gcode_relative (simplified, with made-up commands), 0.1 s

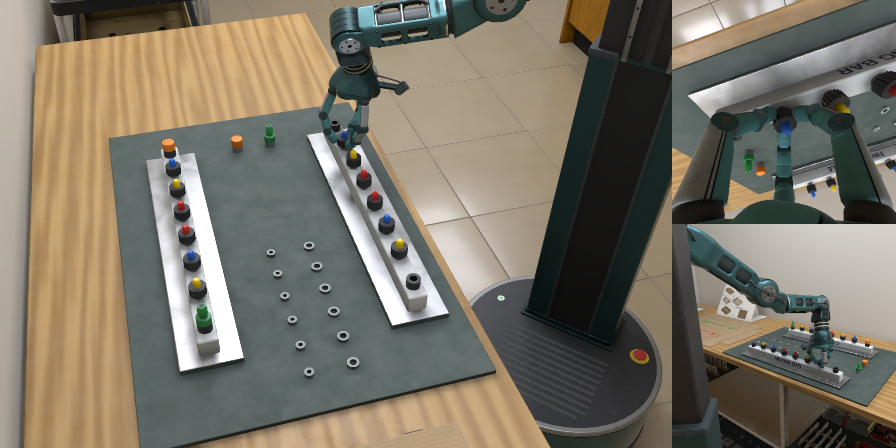R 339 -457 940, 24 -5 -97, 97 4 24, 23, tips 0 -19 152, 18 10 152, -17 10 153. Base. Camera 1406 200 1804, -64 -40 -66, -54 84 0

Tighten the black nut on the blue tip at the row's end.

G91 G1 X0.1 Y0.1 Z0.4 A0.5 B-1.1 C-12.5 S8.2
